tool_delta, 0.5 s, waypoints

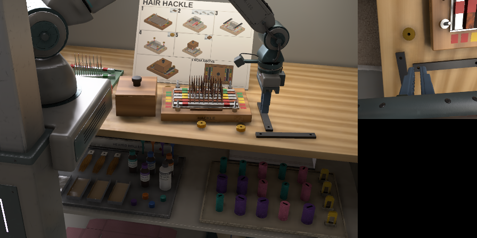R 265 642 1207, 0 100 1, 0 -1 100, 10. Base. Camera 716, 1 49 87, 100 -2 0

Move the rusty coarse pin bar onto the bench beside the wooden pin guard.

R637602442501500499501 B500500500
